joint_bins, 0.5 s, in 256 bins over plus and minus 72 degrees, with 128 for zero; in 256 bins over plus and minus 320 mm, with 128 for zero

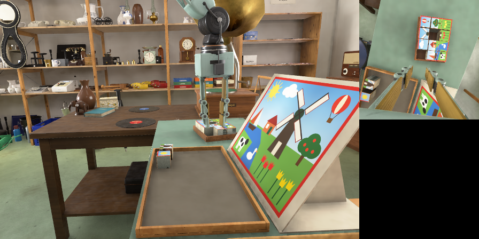R joints -13 52 85 1 42 -87, 909 210 98, 2 2 -100, 99 15 3, 47. Torso joints 152. Camera 760 -625 307, 2 97 -24, 100 -3 -3

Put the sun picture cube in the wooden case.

136 117 155 127 114 127 68 128
